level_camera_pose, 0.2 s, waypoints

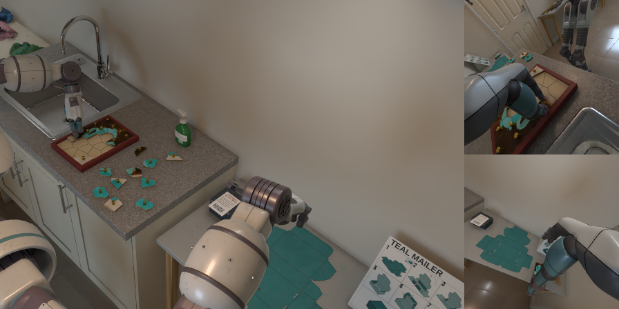R 208 931 758, 0 100 0, 72 0 70, 119, tips 21 -14 152, 30 130 154, 6 130 155. L -539 1322 1552, -2 100 -1, -44 0 90, 4, tips 21 -41 154, 24 -75 155, 8 -54 86. Base. Camera 2286, 6 66 74, 100 -10 0
R552733440500600500572500570119t500500500i500500500m500500500 L365831638498600499456500590004t500500500i500500500m500500500 B500500500

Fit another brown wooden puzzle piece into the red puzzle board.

R552733439 L367826636498600499460500591014t501507500i499492500m500501504
